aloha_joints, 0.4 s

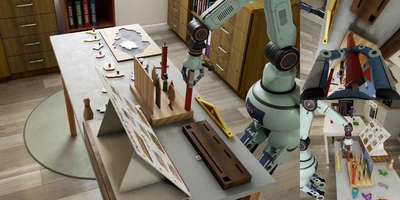R joints 5 7 114 1 49 -4, 409 -37 1038, 4 0 -100, 100 -3 4, 13, tips 0 -11 143, 16 6 145, -15 6 144. Torso joints 278. Base. Camera 1045 1132 1878, -29 -76 -58, -94 35 1
[0.093, 0.122, 1.993, 0.022, 0.849, -0.075, 0.09, 0.000, -0.011, 0.143, 0.016, 0.006, 0.145, -0.015, 0.006, 0.144, 0.278, 0.000, 0.000, 0.000]

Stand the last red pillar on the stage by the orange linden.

[0.100, 0.142, 1.986, 0.026, 0.845, -0.084, 0.10, 0.000, -0.007, 0.141, -0.018, 0.001, 0.123, 0.020, -0.001, 0.121, 0.278, 0.000, 0.000, 0.000]
